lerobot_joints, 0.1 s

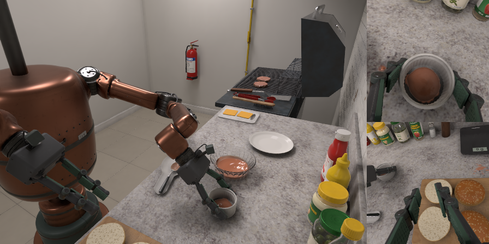R joints 59 72 -26 125 -114 76 44, 589 -186 1116, 73 24 -64, 31 -95 0, 31. L joints 67 37 -46 83 -148 77 55, 794 110 939, 72 5 -70, 7 -100 0, 86. Torso joints 366. Camera 976 -408 1506, -48 75 -46, 85 52 -3
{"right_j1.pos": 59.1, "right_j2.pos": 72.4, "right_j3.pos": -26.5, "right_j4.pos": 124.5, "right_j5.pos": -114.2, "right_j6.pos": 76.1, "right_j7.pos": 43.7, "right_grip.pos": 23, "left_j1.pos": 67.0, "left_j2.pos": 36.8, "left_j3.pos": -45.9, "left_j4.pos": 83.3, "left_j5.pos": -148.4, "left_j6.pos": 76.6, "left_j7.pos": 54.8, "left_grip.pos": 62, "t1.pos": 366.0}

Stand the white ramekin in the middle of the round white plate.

{"right_j1.pos": 59.1, "right_j2.pos": 72.4, "right_j3.pos": -26.5, "right_j4.pos": 124.5, "right_j5.pos": -114.2, "right_j6.pos": 76.1, "right_j7.pos": 43.7, "right_grip.pos": 23, "left_j1.pos": 67.0, "left_j2.pos": 36.9, "left_j3.pos": -45.9, "left_j4.pos": 83.3, "left_j5.pos": -148.3, "left_j6.pos": 76.6, "left_j7.pos": 54.8, "left_grip.pos": 55, "t1.pos": 366.0}
